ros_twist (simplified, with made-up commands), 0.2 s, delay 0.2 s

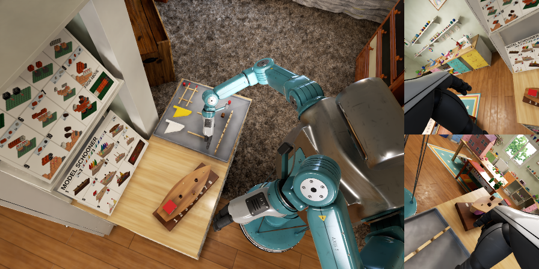R 341 -407 114, 0 -1 -100, 47 88 -1, 71, tips 15 -11 123, 15 105 124, 6 43 75. L 448 71 670, 0 0 -100, -100 0 0, 96, tips 15 12 123, 21 -106 124, 4 -106 125. Base. Camera 568 146 1273, -15 -44 -88, -95 33 0

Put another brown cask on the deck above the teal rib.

right_twist: {linear: {x: -0.025, y: -0.023, z: 0.092}, angular: {x: 0.09, y: 0.02, z: -0.13}}
right_gripper: {position: 0.053}
right_thumb: {thumb_x: 0.000, thumb_y: 0.034, thumb_z: -0.001}
right_index: {index_x: 0.000, index_y: -0.052, index_z: 0.004}
right_middle: {middle_x: 0.000, middle_y: 0.000, middle_z: 0.000}
left_twist: {linear: {x: 0.000, y: 0.000, z: 0.000}, angular: {x: 0.00, y: 0.00, z: 0.00}}
left_gripper: {position: 0.096}
left_thumb: {thumb_x: 0.000, thumb_y: 0.000, thumb_z: 0.000}
left_index: {index_x: 0.000, index_y: 0.000, index_z: 0.000}
left_middle: {middle_x: 0.000, middle_y: 0.000, middle_z: 0.000}
cmd_vel: {linear: {x: 0.000, y: 0.000}, angular: {z: 0.00}}
